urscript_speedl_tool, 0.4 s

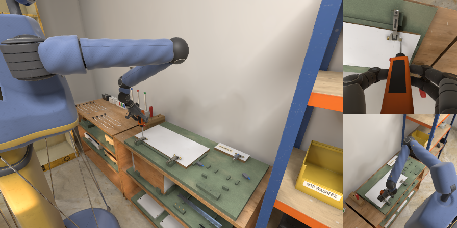R -225 561 1157, 31 84 43, -79 -2 61, 36, tips 0 -29 158, 15 28 160, -15 31 160. Base. Camera 751, 0 40 91, 100 1 0

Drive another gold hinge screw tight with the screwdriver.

speedl(in_tool([-0.035, -0.027, -0.062, 0.05, -0.01, 0.07]), a=5)
rq_move(219)
set_thumb([0.000, 0.000, 0.000])
set_index([0.000, 0.000, 0.000])
set_middle([0.000, 0.000, 0.000])
set_base([0.000, 0.000, 0.000])
